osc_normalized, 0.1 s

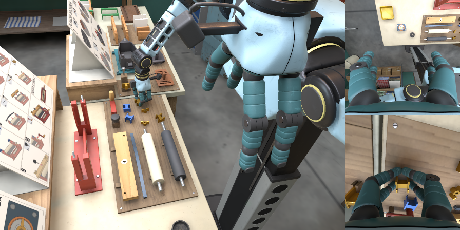R 292 -439 823, 0 0 -100, -25 97 0, 0, tips 19 -9 127, 19 6 126, -19 20 131, -19 -20 131. L 272 280 1418, 0 0 -100, 0 -100 0, 112, tips 19 66 131, 19 -66 131, -19 -66 131, -19 66 131. Base. Camera 418 487 1636, -21 -69 -69, -97 22 7

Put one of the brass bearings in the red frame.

[0.002, 0.002, 0.039, 0.000, 0.000, 0.000, 1.00, 0.000, -0.072, 0.035, 0.000, 0.102, 0.061, 0.000, 0.104, 0.064, 0.000, -0.104, 0.064, 0.000, 0.000, 0.000, 0.000, 0.000, 0.000, -1.00, 0.000, 0.000, 0.000, 0.000, 0.000, 0.000, 0.000, 0.000, 0.000, 0.000, 0.000, 0.000, 0.000, 0.000, 0.000]
